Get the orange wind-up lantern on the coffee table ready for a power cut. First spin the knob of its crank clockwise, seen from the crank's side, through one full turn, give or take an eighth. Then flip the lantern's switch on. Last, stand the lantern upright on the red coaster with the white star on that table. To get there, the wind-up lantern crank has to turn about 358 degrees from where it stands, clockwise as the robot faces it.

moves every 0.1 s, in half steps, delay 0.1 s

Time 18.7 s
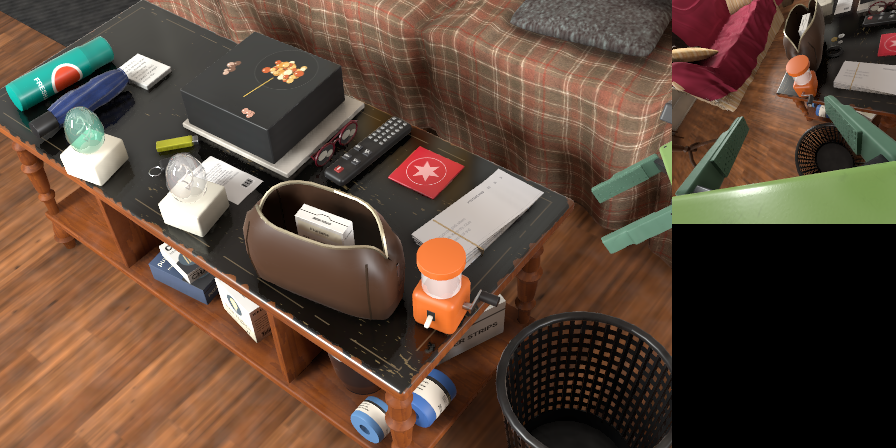C547 R562706433417555497512523597104e651569393

hold
B500500506
B500500521
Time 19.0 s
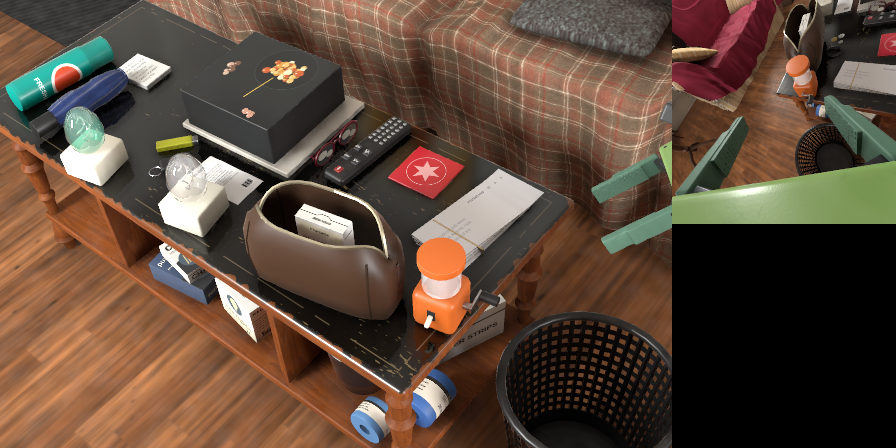C547 R562706433417555497512523597104e651569393

B500500535
B500500539
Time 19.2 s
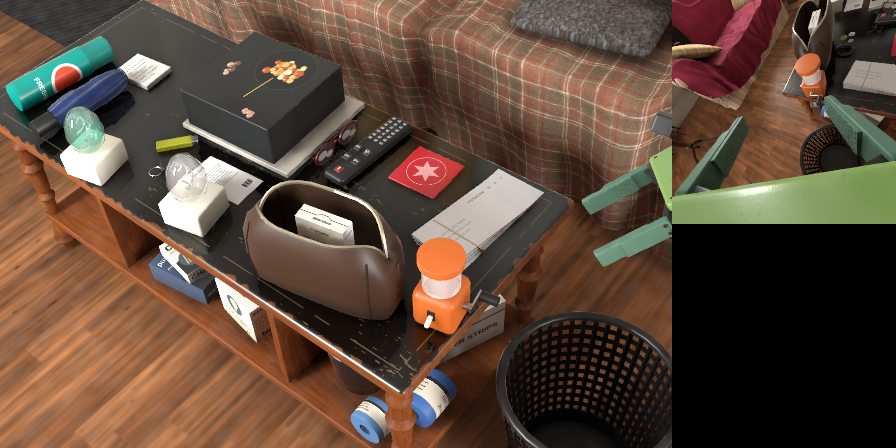C547 R556706425417555493508523597104e648569391

B500500530
B500500514
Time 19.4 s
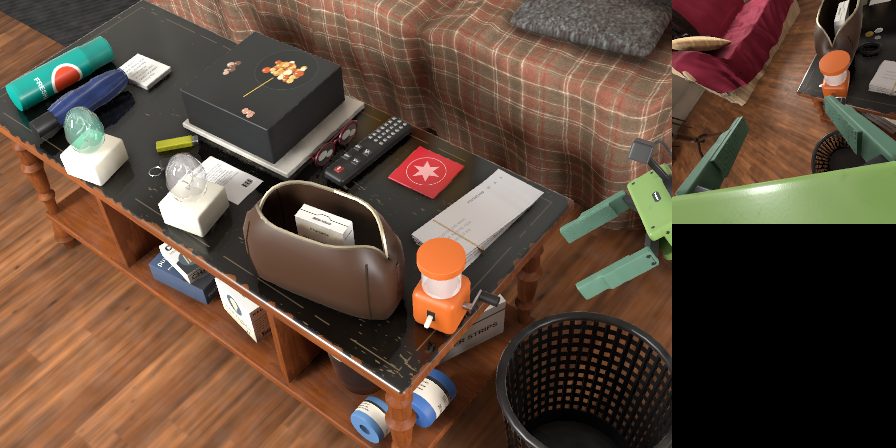C547 R548706414417555489502523597104e642569385

hold
hold
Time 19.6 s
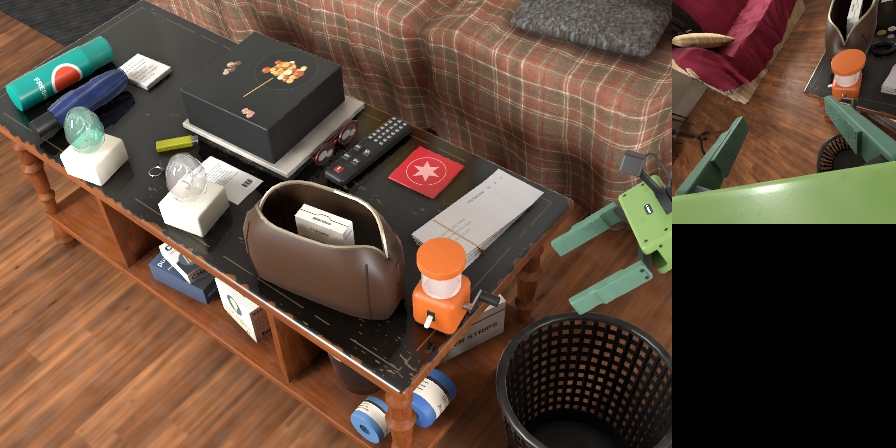C547 R547706411417555488501523597104e640569382

hold
hold
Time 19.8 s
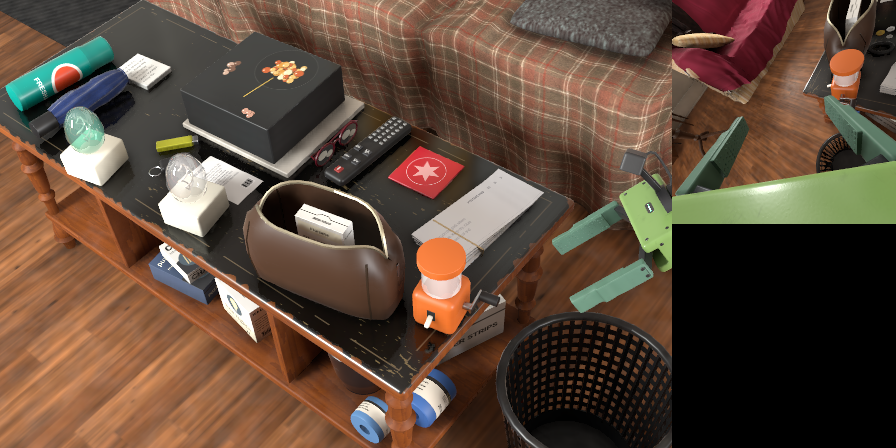C547 R547706411417555488501523597104e640569382

R500500500502498499460
R501504502512492496460
R502512503527482492460
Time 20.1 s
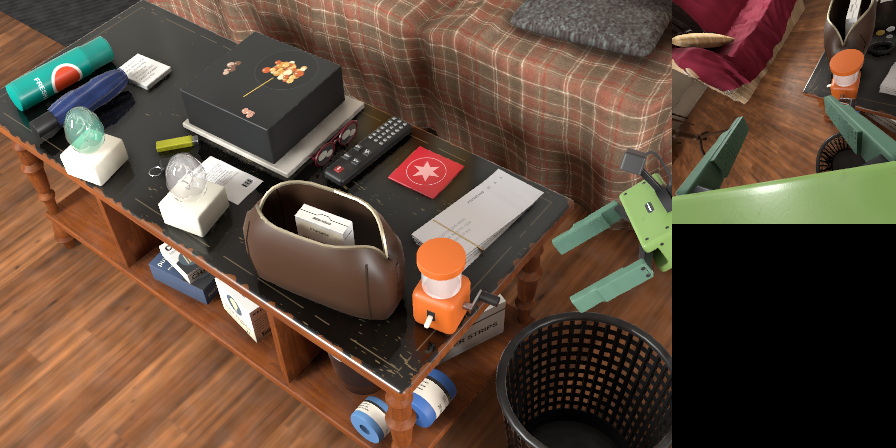C547 R547706411418555488500523597104e640569382

R504522505550464486460
R506530508569448478460
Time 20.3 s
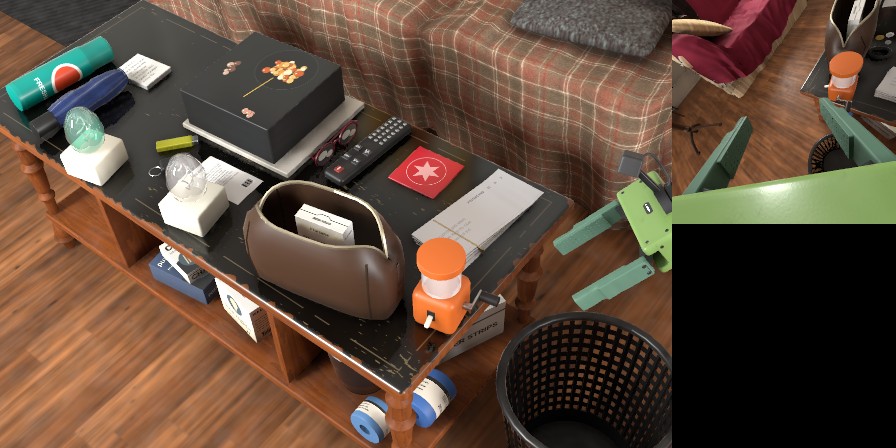C547 R547707412420559488494513599084e640569382

R509532511579440474460
R508532514580436472500
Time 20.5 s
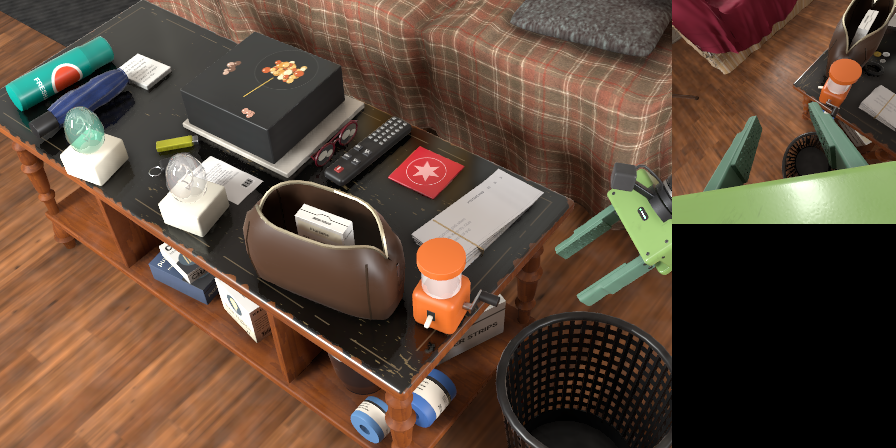C547 R548711413427568489475488596055e639569380

R508532517577432472500
R507532515576430470500
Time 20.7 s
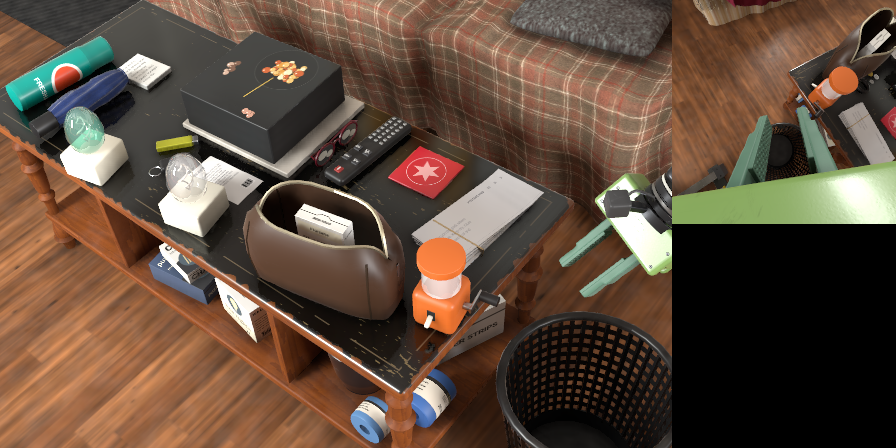C547 R549714414437577495450464579030e637568377

R506532518575430469500
R505530519571430467500
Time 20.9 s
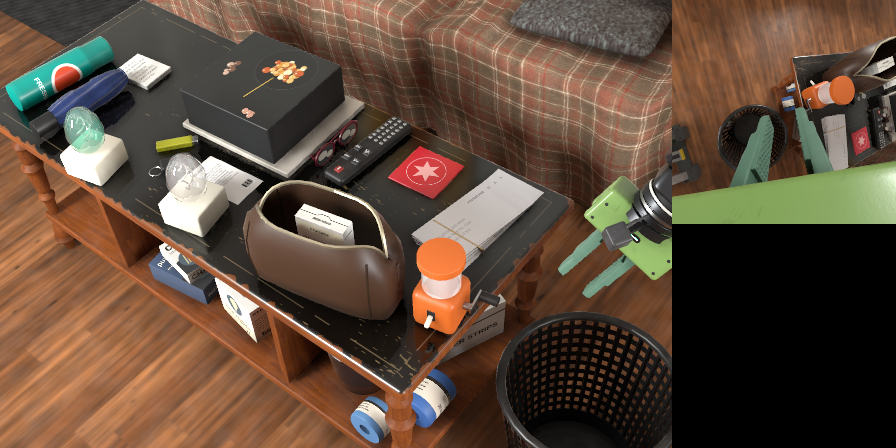C547 R550718416446584503428452550030e635568375

R504528518562436469500
R501522514553444473500
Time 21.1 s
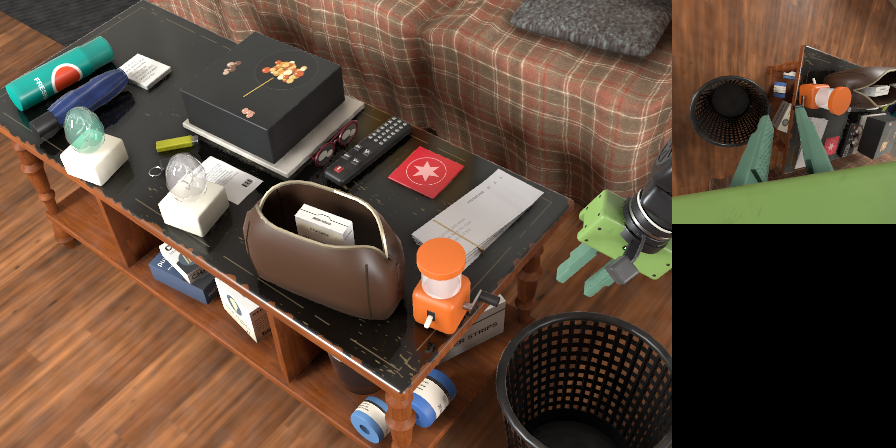C547 R550721418455588513413453514030e631569372

R503522513549448474500
R501522512546450474500
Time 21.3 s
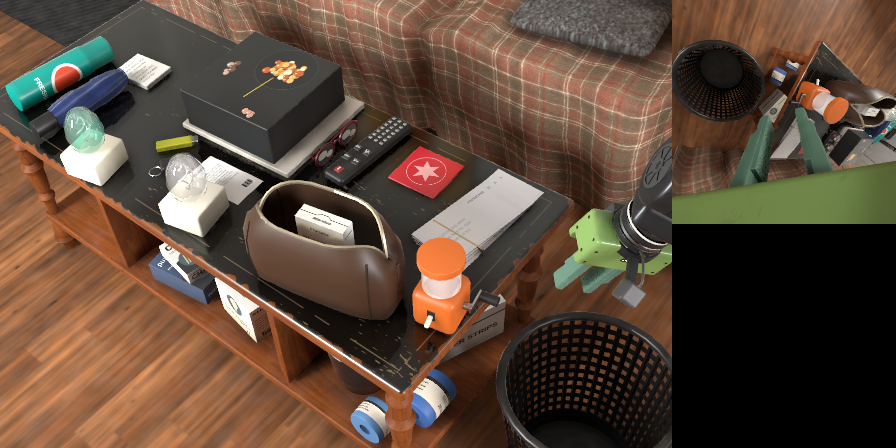C547 R550723420460589522409462485030e628571370

R501522512545452472500
R501520514545450470500
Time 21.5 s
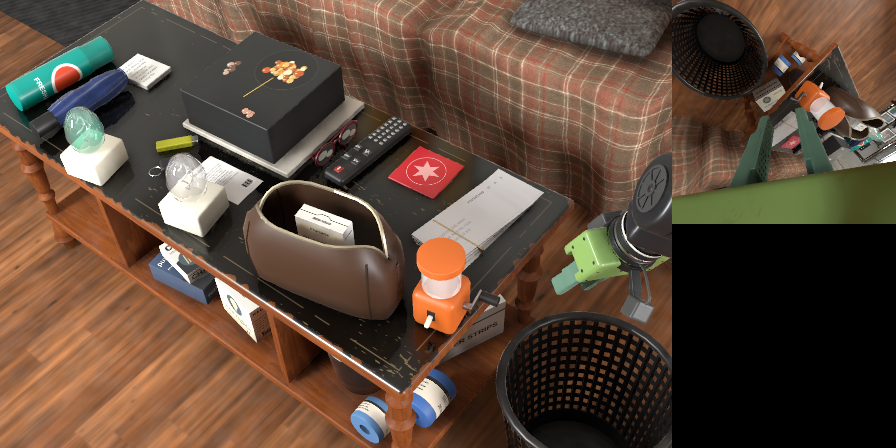C547 R550726421463588530411476461030e625572368

R500524516551440465500
R496526518559430459500
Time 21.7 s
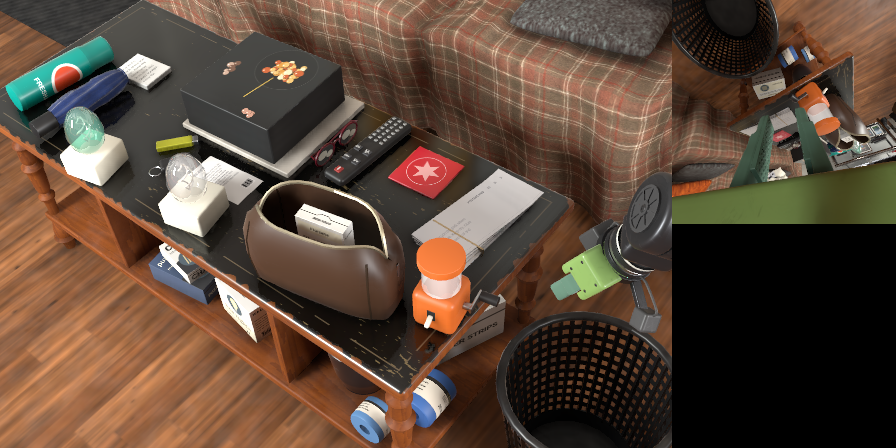C547 R550728423467586538419494442030e622574367

R493528521562428456500
R492526519561428454500
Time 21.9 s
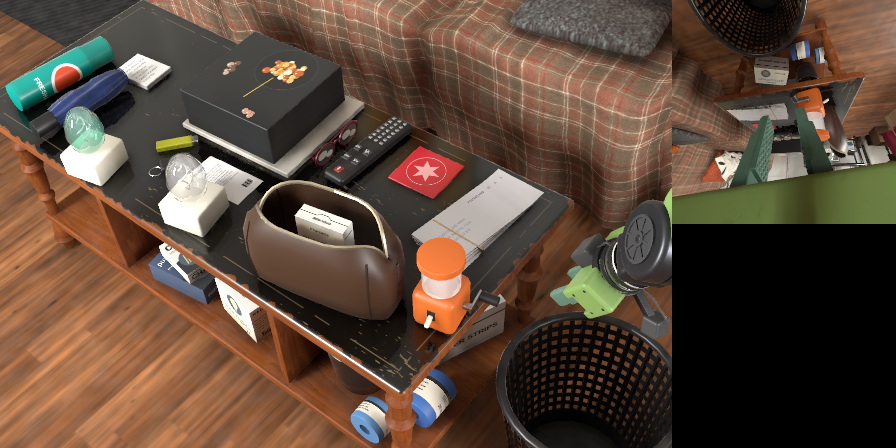C547 R550731426468580551445528421030e616580366

R492528519561430454500
R492526519559432456500
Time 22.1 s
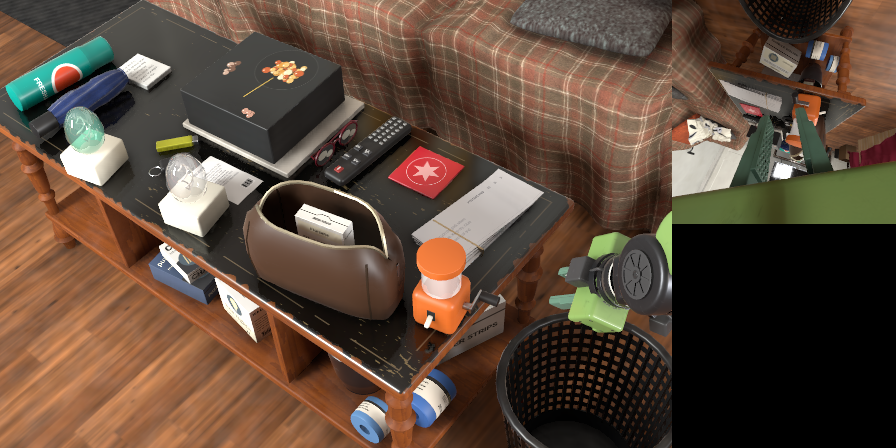C547 R549734427467575557467548419030e614582366

R488528517559436456500
R487526516561438457500
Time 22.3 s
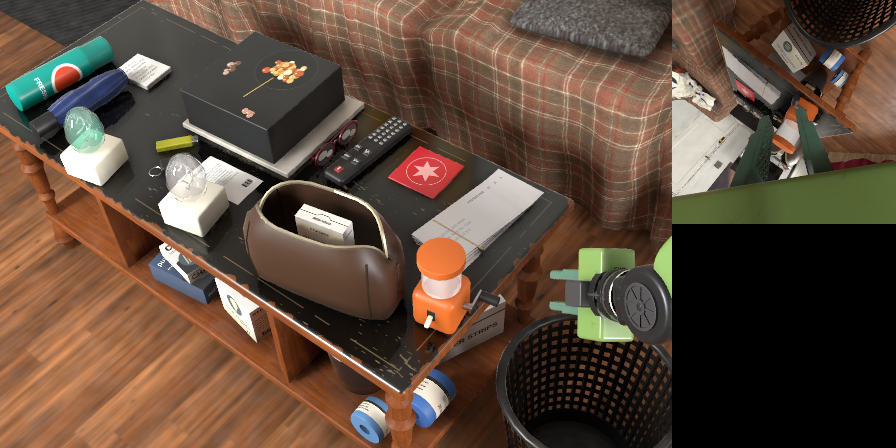C547 R548736430463567564499569427030e610587367

R484528515559440458500
R485528517560442460500
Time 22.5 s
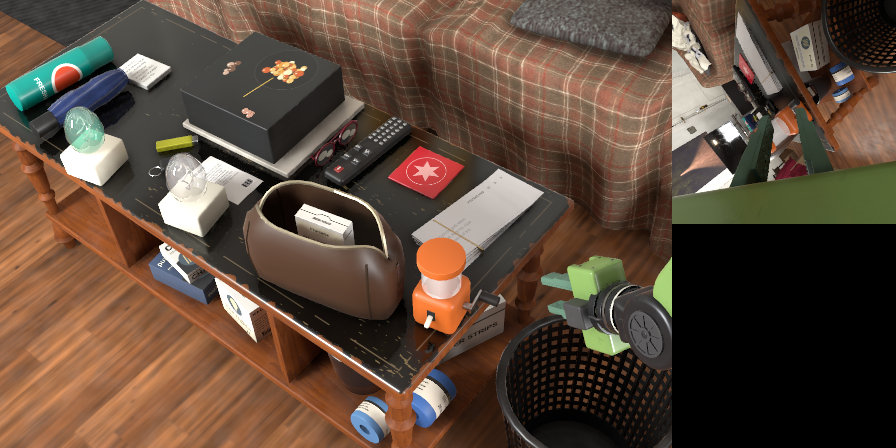C547 R547739431458558569527581448030e606593369

R486530514561444464500
R486530514561446467500
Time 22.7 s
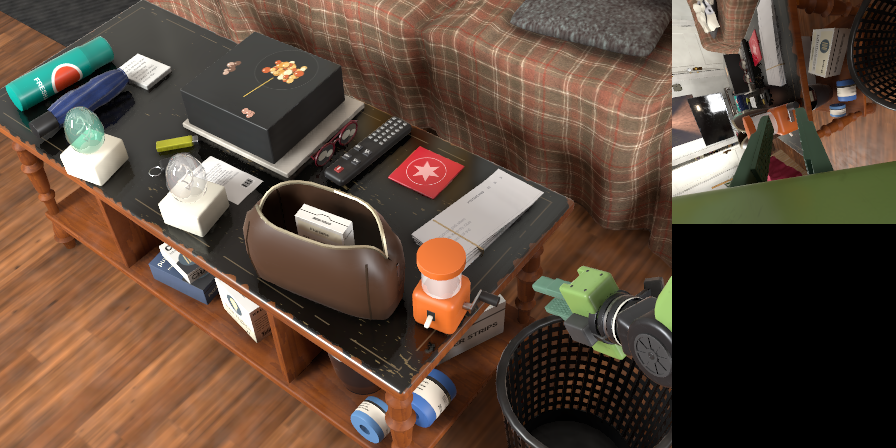C547 R545742433450549571549584476030e603600373

R483530514563450470500
R481530512564454475500
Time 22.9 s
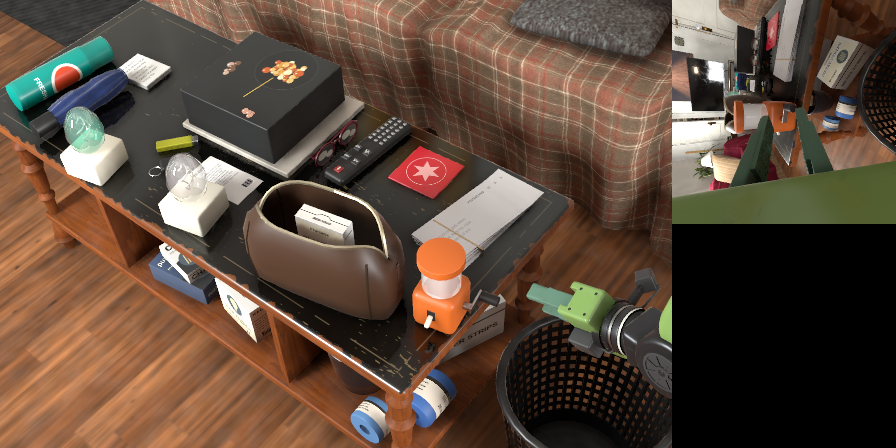C547 R543745435441540570562578507030e601607378

R481530512564458478500
R481528512566460481500
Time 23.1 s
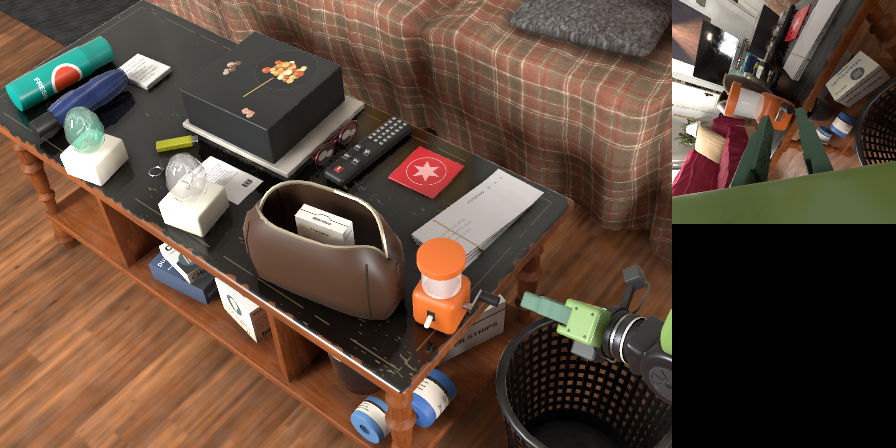C547 R541749436432530567566566537030e600616383

R483530511568462487500
R486528511563468493500
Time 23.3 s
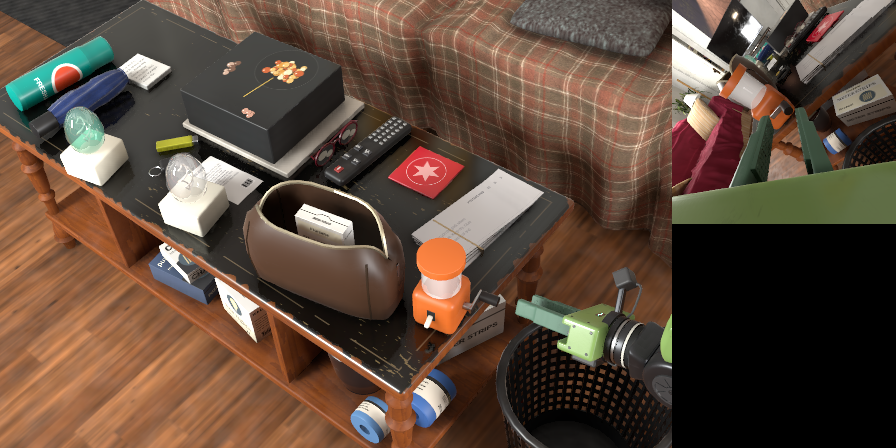C547 R538752437424519562563548561030e599625389

R489522509547478498500
R492512506528488500500
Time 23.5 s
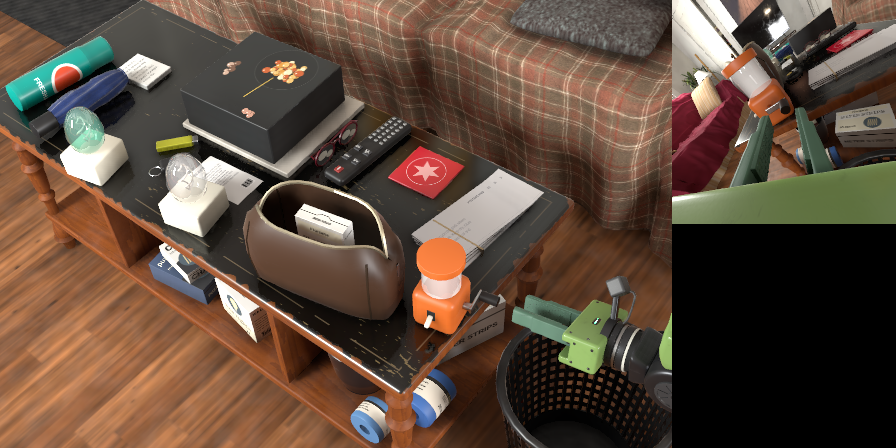C547 R537756438416505555554525580030e599639398

R497504502514494502500
hold
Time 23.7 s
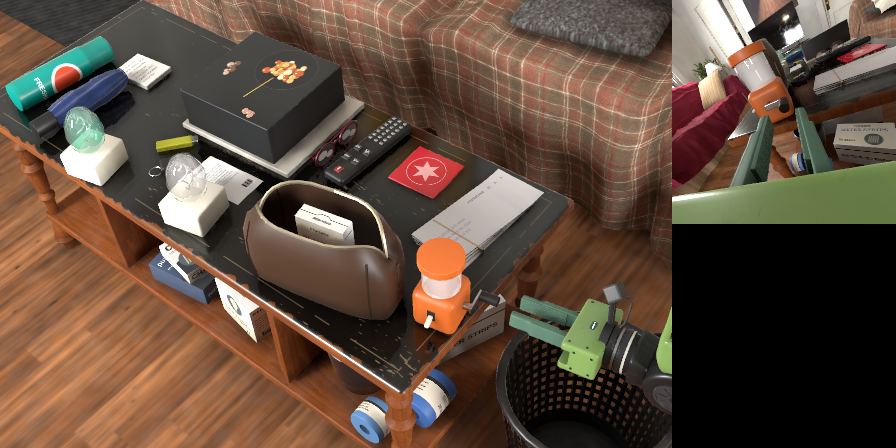C547 R536756438415501552551519584030e599641399

hold
hold
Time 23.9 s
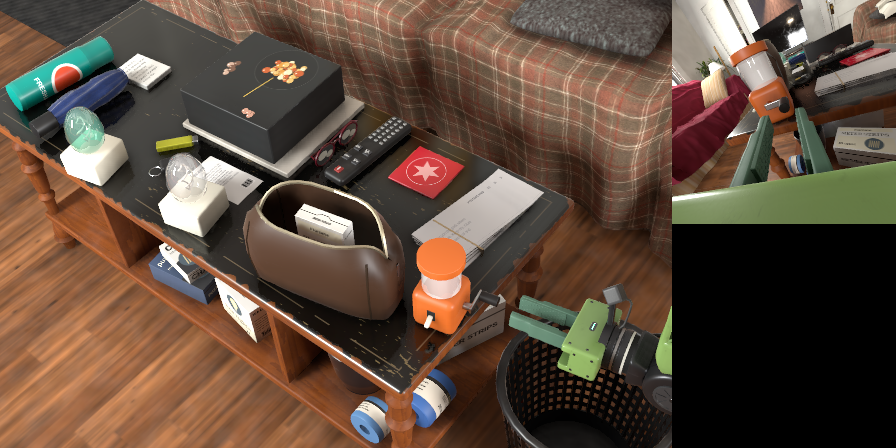C547 R536757439414500551551517585030e599642400

R491500507
R480498513502500499500
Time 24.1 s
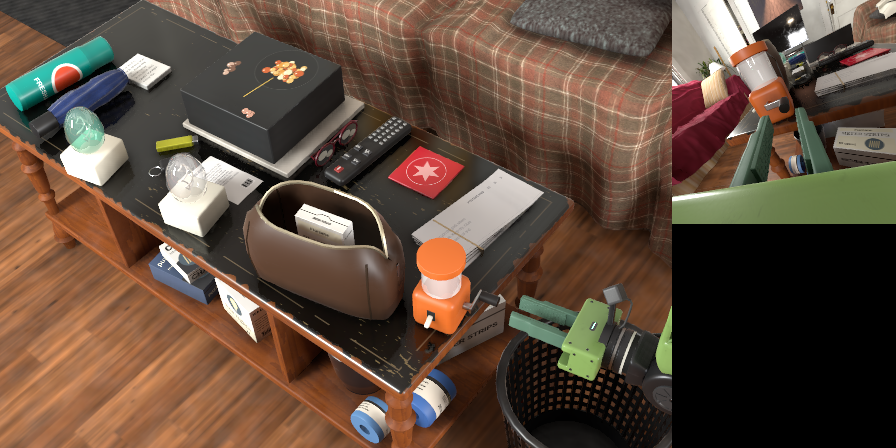C547 R536757439414500551550518585030e599642400

R472498517
R466498519
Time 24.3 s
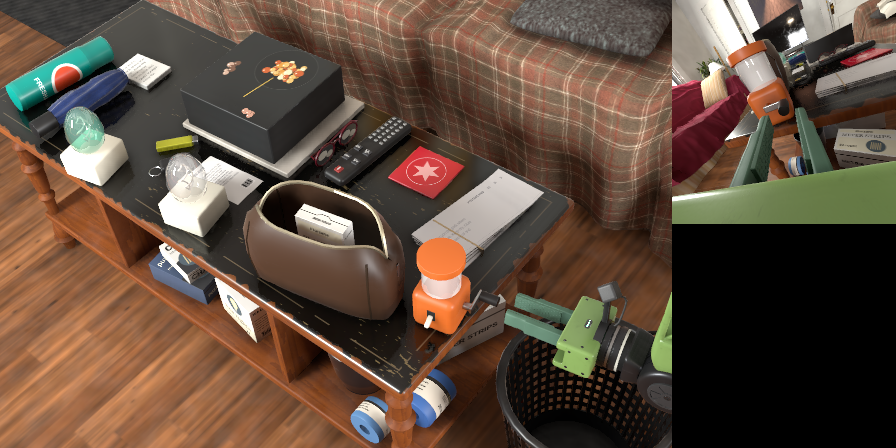C547 R534756440414500551550517585030e599642399

R468500518
R471500518
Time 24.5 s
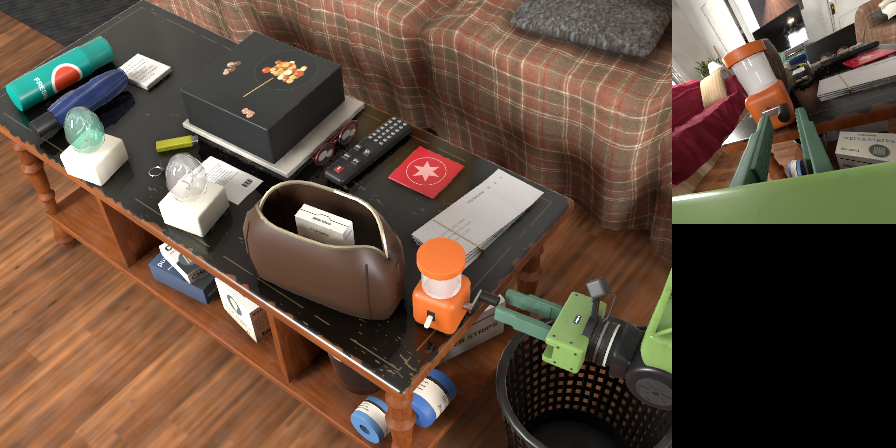C547 R530756442414500551550517585030e598642399

R474500515
R479500512
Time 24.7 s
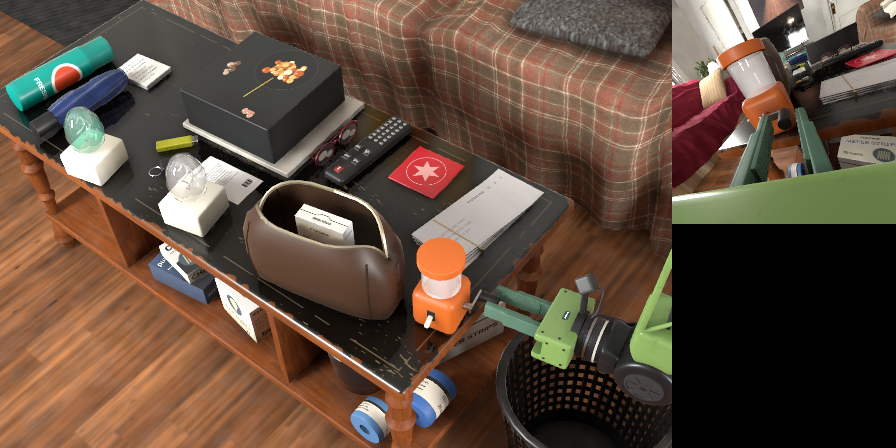C547 R526756445414500551550517585030e598643399

R488498507
R497500502
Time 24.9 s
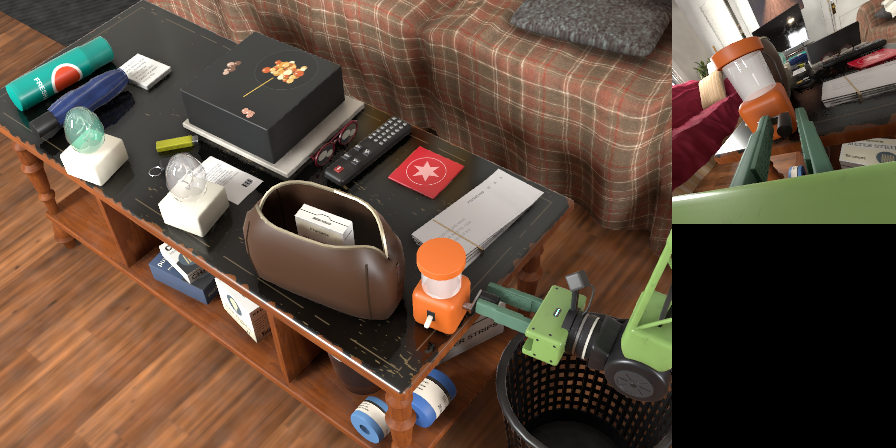C547 R524756446414500551550517585030e598643399

hold
R500500500500500500484
hold
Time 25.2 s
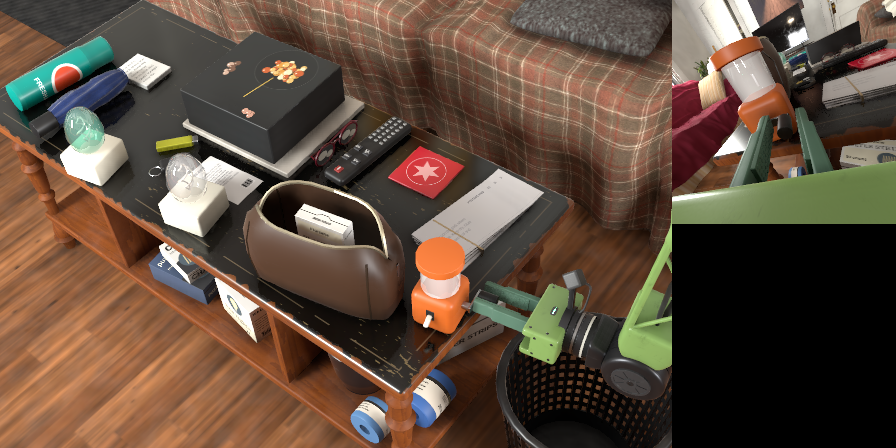C547 R524756446414500551551517585030e598643399

hold
hold
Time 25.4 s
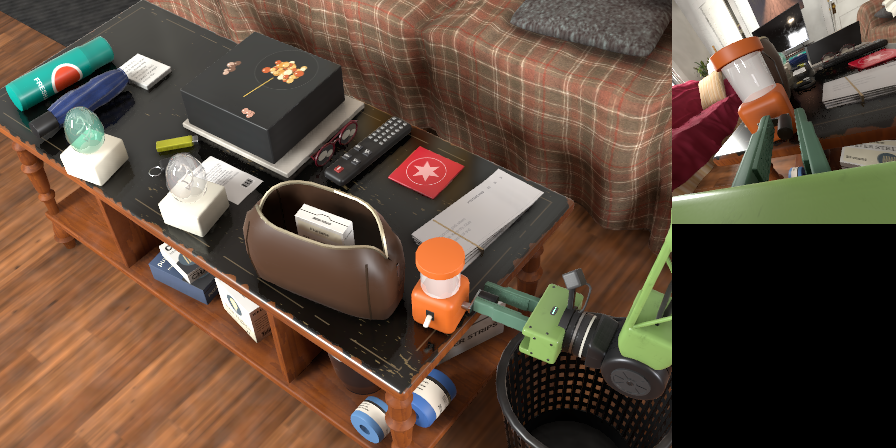C547 R524756446414500551550517585017e598643399

hold
hold
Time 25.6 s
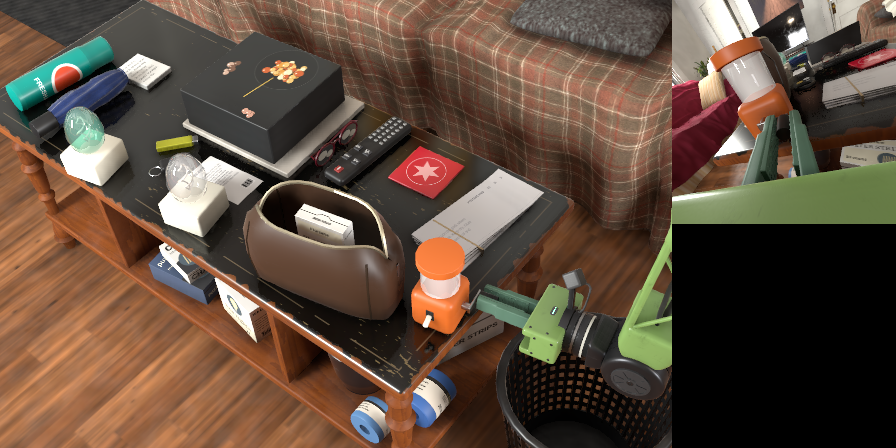C547 R524756446414500551550517585016e598643399

R500502500492500503500
R500506500482500509500
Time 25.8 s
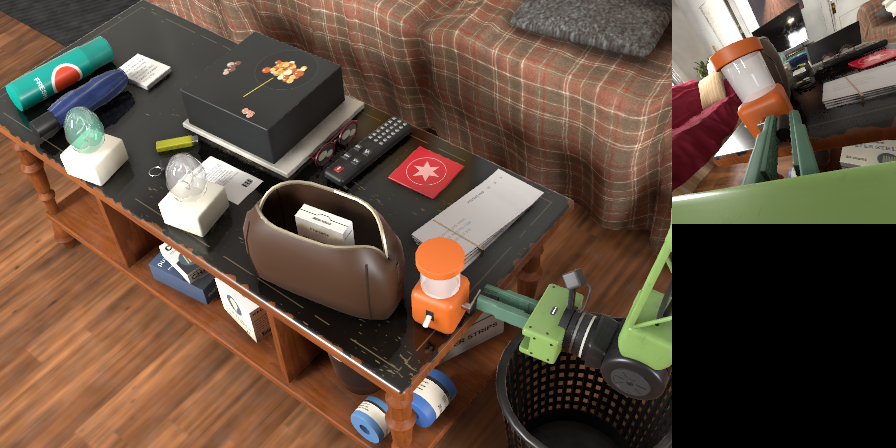C547 R524756446414500551550518585016e598643399

R500510497466500519500
R499514496451500528500
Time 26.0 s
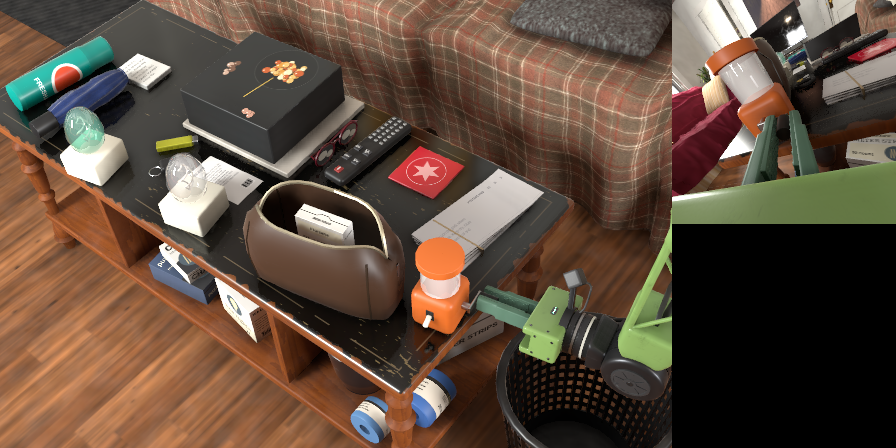C547 R524757446414500551549528582016e598644399

R498516494439500536500
R495518491433500541500
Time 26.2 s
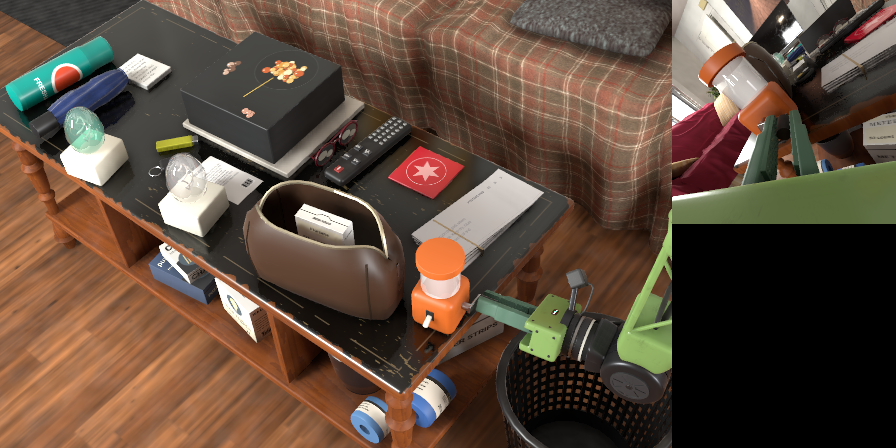C547 R523758446414500551544550574016e597645399

R494516489431500542500
R493514488433500541500
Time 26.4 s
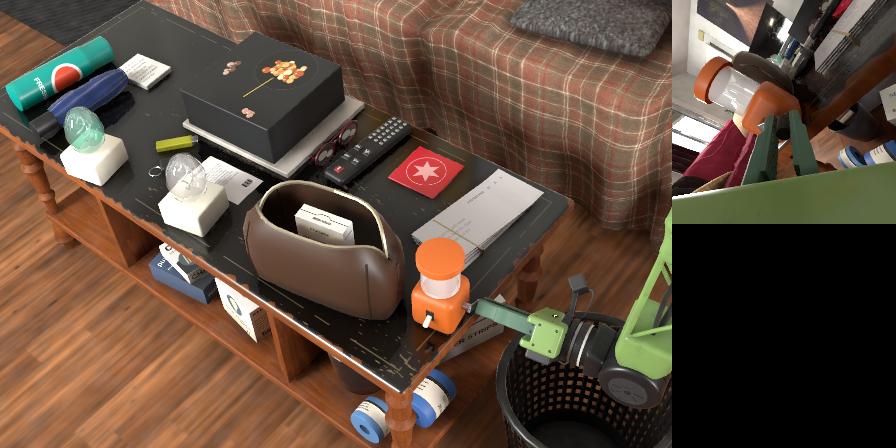C547 R523760444414500551534575557016e596647398

R492510486433500541500
R490508485430500540500
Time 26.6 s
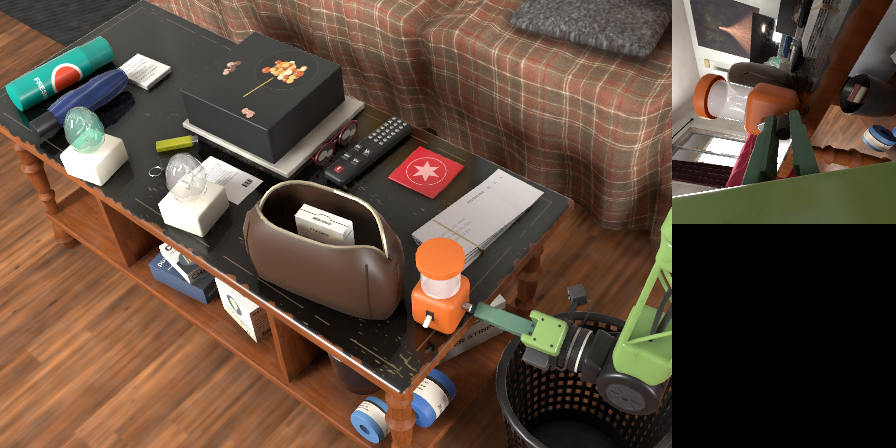C547 R522762443414500551521591535016e595648397

R489504483430500540500
R489502483431500542500
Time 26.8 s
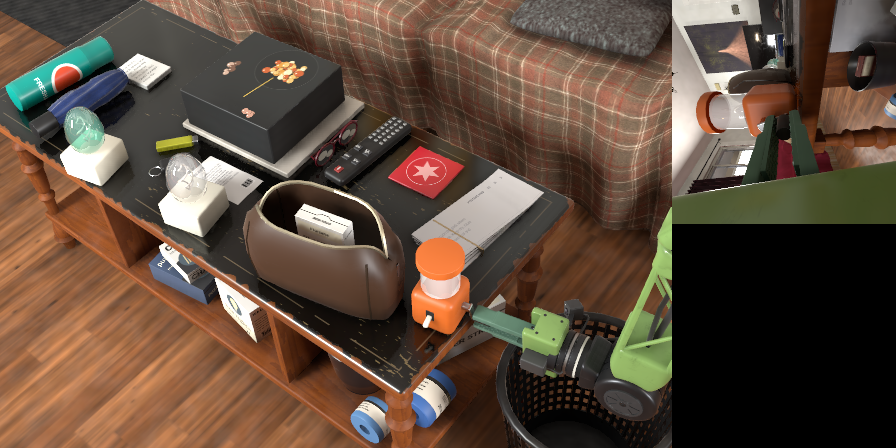C547 R521763441414500552506599509016e594649396

R489498483431500542500
R489496483431498542500
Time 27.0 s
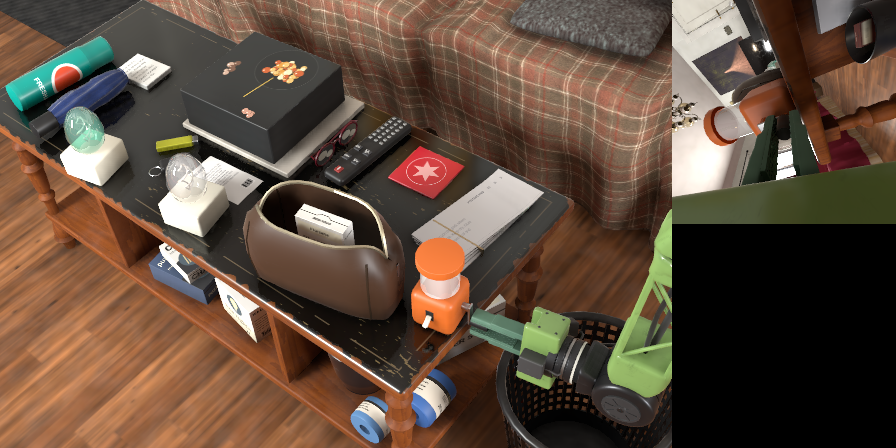C547 R519763439414500552486596476016e592649394

R492492483431498542500
R493490485430500540500
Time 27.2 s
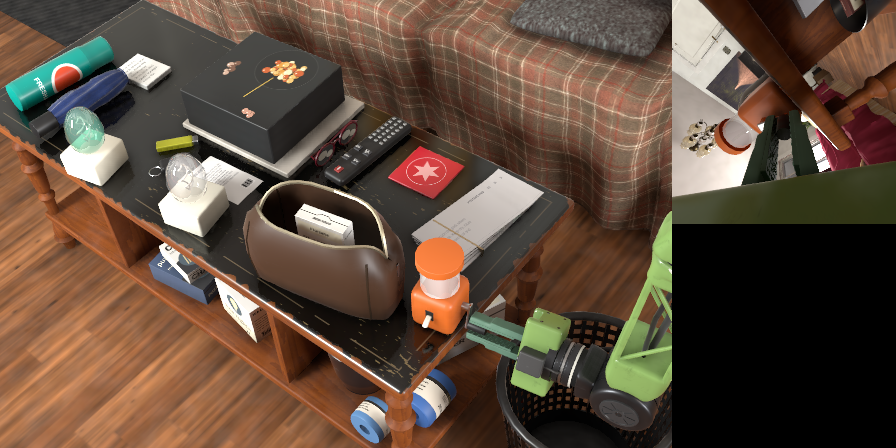C547 R519762438414500551474587457016e592649393

R492486486430500540500
R493484488433500541500
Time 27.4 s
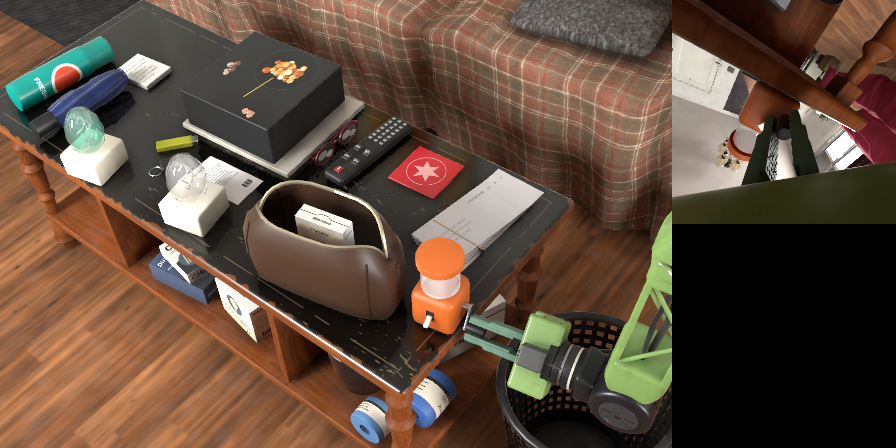C547 R518761436414501551462567436016e591648391

R495484491433500541500
R495482494431500542500
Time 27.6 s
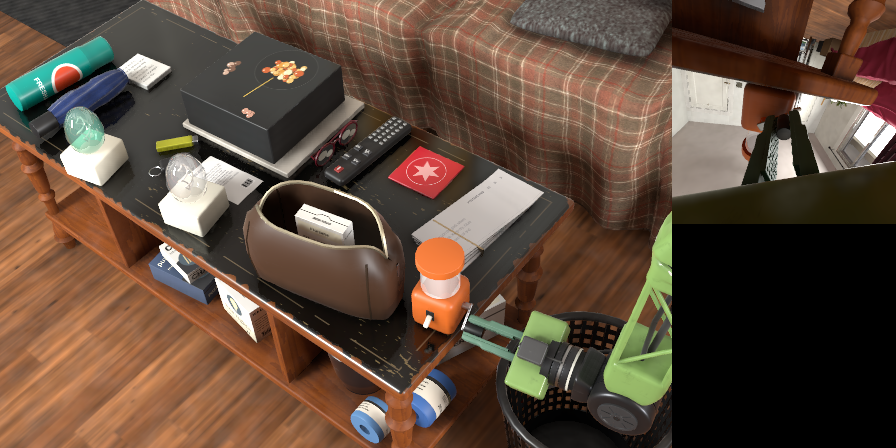C547 R517759435414500551453542422016e591646390

R496480495431500542500
R499480498431500542500
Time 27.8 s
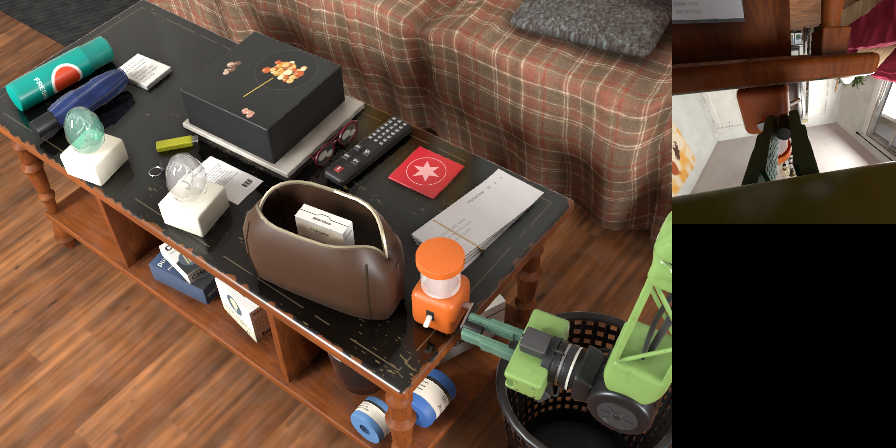C547 R517757434414500551449511415016e591645389

R500480500431500542500
R502480503431500542500
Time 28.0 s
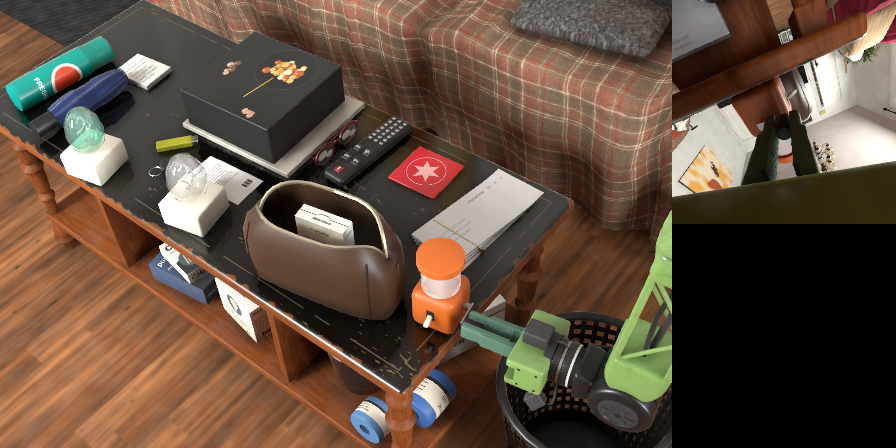C547 R517755434414500551450480416016e591643389

R502480506431500542500
R505482509431500542500
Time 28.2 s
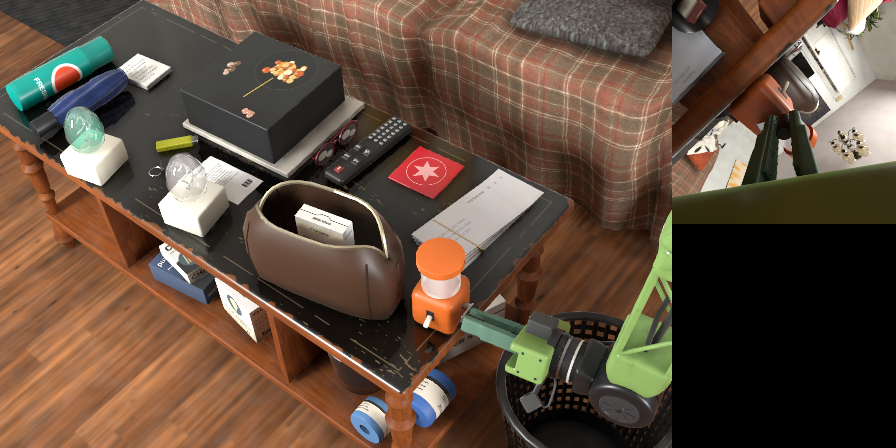C547 R517753434414500551455451425016e592640389

R506484511433500541500
R507488512433500541500
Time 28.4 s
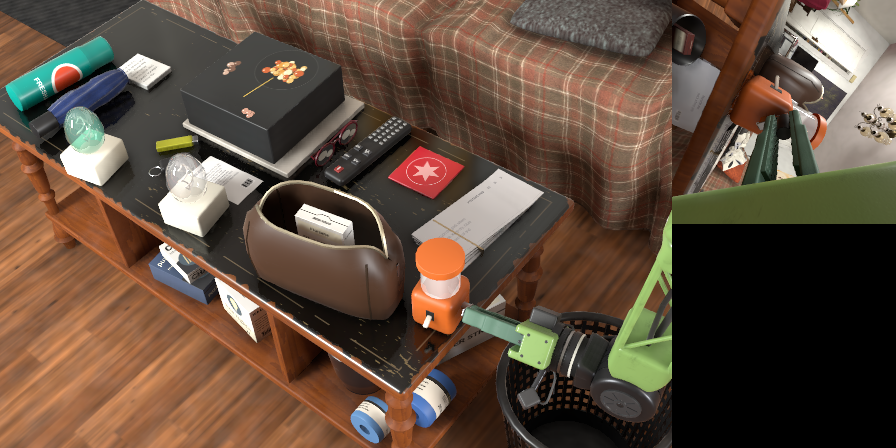C547 R517751435414500551465426442016e593639389

R508488514434500539500
R510490515434500539500
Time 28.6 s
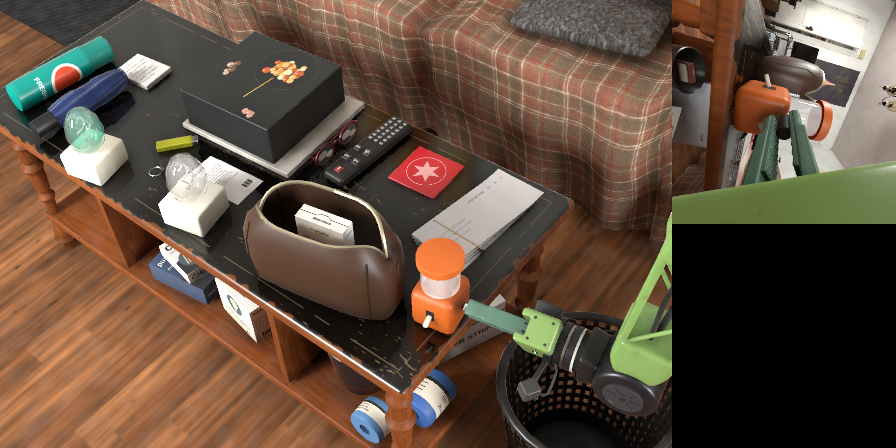C547 R518750437414501551478409464016e594637390

R510492515435500541500
R510496515435500541500
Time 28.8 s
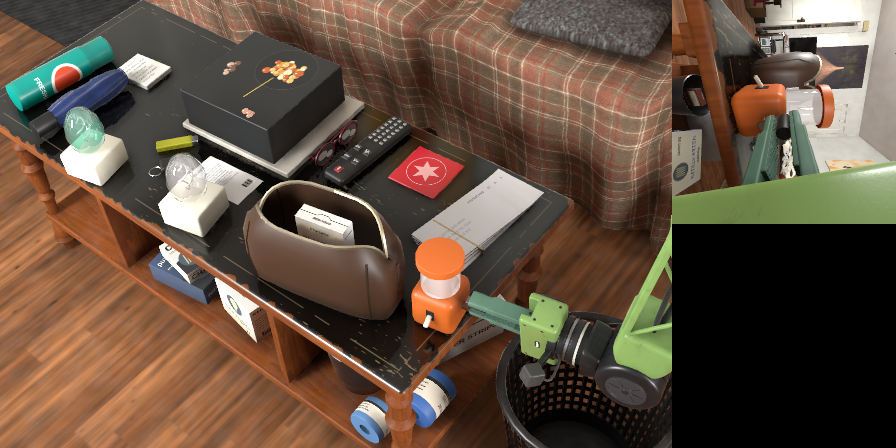C547 R519749439414501551492401488016e595636391

R510500515434500539500
R510502515434500539500
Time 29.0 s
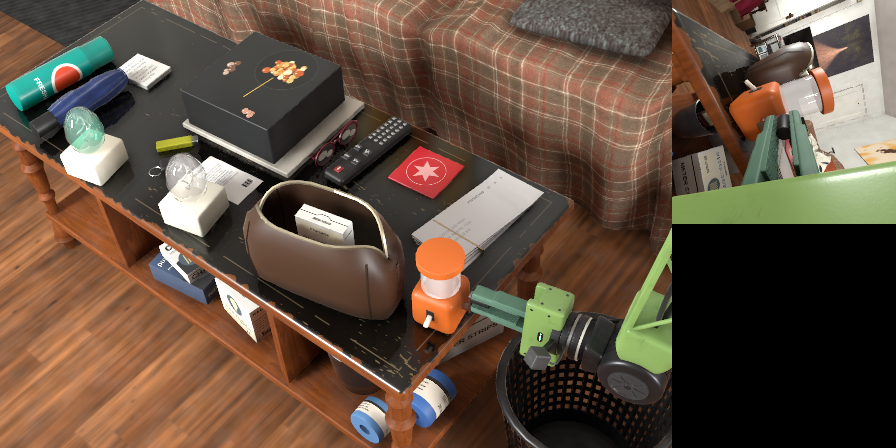C547 R520749440414500551508401514016e596636393

R510504515433502541500
R510508515431502542500
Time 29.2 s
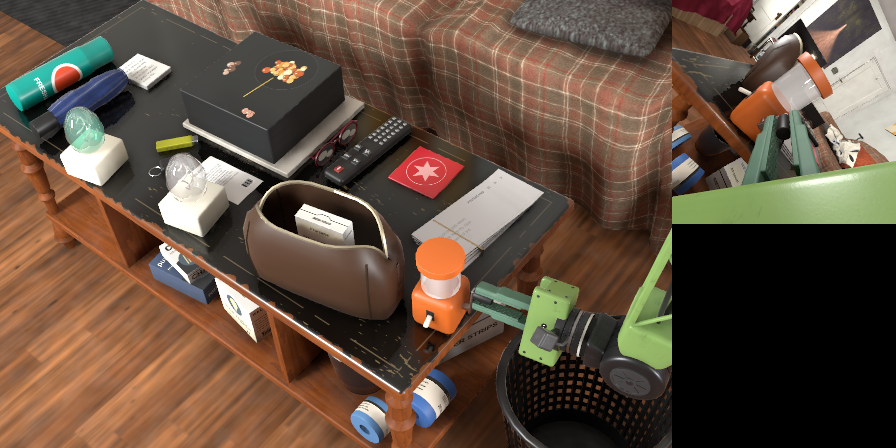C547 R521749442414500551523410538016e597636394

R510510515431500542500
R508514514433500540500
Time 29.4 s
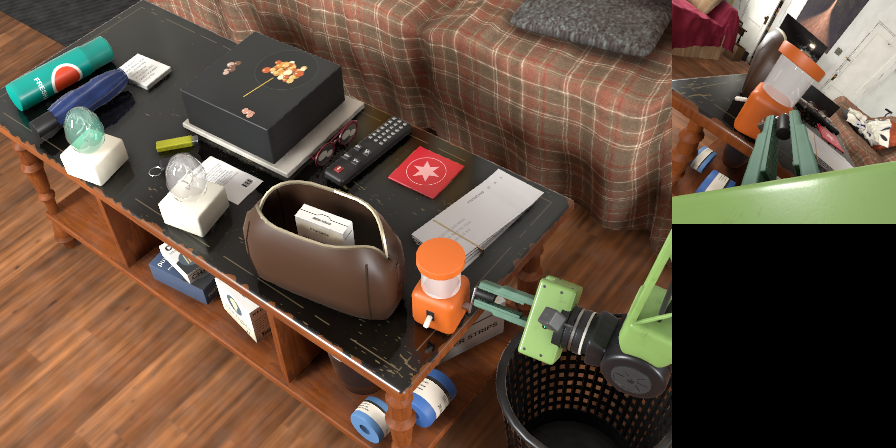C547 R522750443414500551536429560016e598637395

R506516511439500536500
R503520508450500530500
